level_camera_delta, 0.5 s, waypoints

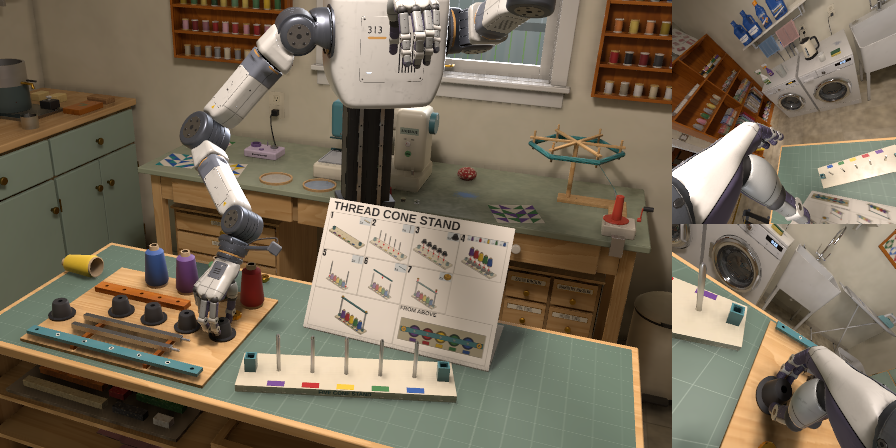R -235 801 1272, 0 100 -1, -51 -1 -86, 31, tips 15 23 124, 24 70 126, 6 69 125, -10 40 64, -21 39 58. L 120 206 1220, 0 100 0, -17 0 99, 96, tips 15 12 123, 21 -106 124, 4 -106 125, -13 -107 122, -28 -104 102. Base. Camera 840, 1 40 92, 100 -2 0

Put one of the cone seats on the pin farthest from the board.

R554450480500483500485t501510498i499494498m500495498r500500494l501501496 B500500500
